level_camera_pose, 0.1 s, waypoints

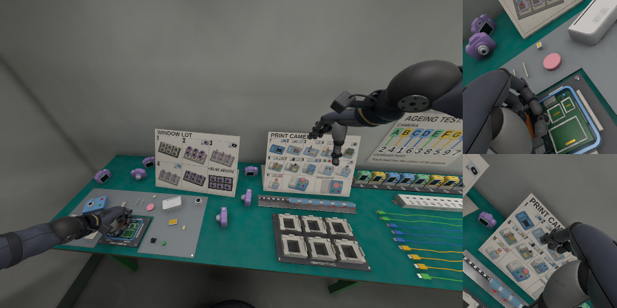R 261 271 347, 0 100 0, -11 0 99, 96, tips 15 -12 123, 21 106 124, 4 106 125, -13 107 122, -28 104 102. L -431 639 294, 10 99 0, -8 1 -100, 3, tips 17 -34 106, 19 -57 108, 7 -45 63, -10 -43 56, -22 -42 51. Base. Camera 658, 0 65 76, 100 0 0
R565568337500600500489500599096t500500500i500500500m500500500r500500500l500500500 L392660324510599500492501400003t500500500i500500500m500500500r500500500l500500500 B500500500

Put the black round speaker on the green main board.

L392660323510599499492500400001t500494497i501507496m500501501
